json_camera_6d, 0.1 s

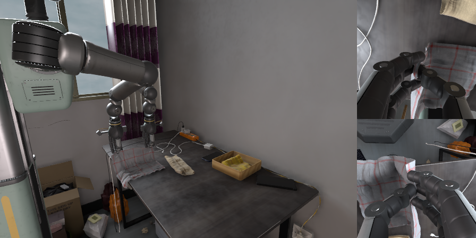R -338 169 1077, -5 93 35, -55 -32 77, 0, tips 0 -9 145, 23 -4 145, 0 6 149, -23 -2 145. L -173 154 1176, -4 94 35, 54 31 -78, 0, tips 0 6 145, 23 3 145, 0 -10 150, -23 4 145. Base. Camera 1255, -4 -97 -23
{"right": {"position": [-0.338, 0.169, 1.077], "rotation": [-0.837, 0.154, -0.525, -0.545, -0.323, 0.774], "gripper": 0.000, "thumb": [0.000, -0.009, 0.145], "index": [0.023, -0.004, 0.145], "middle": [0.000, 0.006, 0.149], "ring": [-0.023, -0.002, 0.145]}, "left": {"position": [-0.173, 0.154, 1.176], "rotation": [0.838, -0.157, 0.522, 0.543, 0.315, -0.778], "gripper": 0.000, "thumb": [0.000, 0.006, 0.145], "index": [0.023, 0.003, 0.145], "middle": [0.000, -0.010, 0.150], "ring": [-0.023, 0.004, 0.145]}, "base": [0.000, 0.000, 0.000]}

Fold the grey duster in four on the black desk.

{"right": {"position": [-0.330, 0.178, 1.066], "rotation": [-0.837, 0.155, -0.526, -0.545, -0.336, 0.768], "gripper": 0.000, "thumb": [0.000, -0.001, 0.142], "index": [0.023, -0.003, 0.145], "middle": [0.000, -0.004, 0.145], "ring": [-0.023, -0.003, 0.145]}, "left": {"position": [-0.166, 0.162, 1.166], "rotation": [0.838, -0.158, 0.522, 0.543, 0.326, -0.774], "gripper": 0.001, "thumb": [0.000, -0.003, 0.142], "index": [0.023, 0.003, 0.145], "middle": [0.000, 0.003, 0.144], "ring": [-0.023, 0.004, 0.145]}, "base": [0.000, 0.000, 0.000]}
